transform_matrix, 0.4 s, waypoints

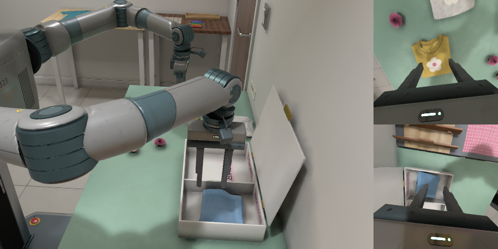R 695 -207 170, 1 0 -100, -100 0 -1, 50. L 584 403 91, 0 0 -100, -6 -100 0, 85. Base. Camera 639 -818 723, -2 84 -54, 100 4 4
right matrix: -0.002 -1.000 0.005 0.695 -1.000 0.002 -0.001 -0.207 0.001 -0.005 -1.000 0.170; gripper: 0.050
left matrix: 0.998 -0.063 0.000 0.584 -0.063 -0.998 -0.002 0.403 0.000 0.002 -1.000 0.091; gripper: 0.085
base: 0.000 0.000 0.000

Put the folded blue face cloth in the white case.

right matrix: 0.003 -1.000 0.002 0.682 -1.000 -0.003 -0.002 -0.228 0.002 -0.002 -1.000 0.181
left matrix: 0.999 0.033 -0.001 0.581 0.033 -0.999 -0.003 0.413 -0.001 0.003 -1.000 0.062; gripper: 0.087
